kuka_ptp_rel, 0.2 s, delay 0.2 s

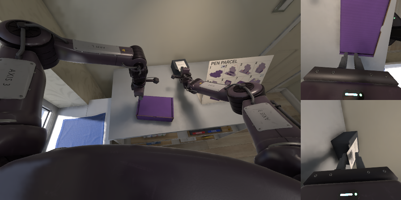R joints 69 18 -125 44 13 -27 27, 794 -196 861, 93 3 -35, 35 1 94, 26. L joints 98 22 -117 93 -66 6 71, 487 89 914, 0 0 -100, -100 0 0, 20. Torso joints 780. Base. Camera 126 5 1476, 51 4 -86, 8 -100 0

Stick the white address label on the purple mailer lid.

R: PTP_REL {A1 -0.15, A2 -0.21, A3 0.04, A4 -0.49, A5 -0.08, A6 0.26, A7 0.10}
R: GRIP(0.0)
L: PTP_REL {A1 -0.06, A2 -0.14, A3 -0.03, A4 -0.30, A5 0.00, A6 0.12, A7 -0.13}
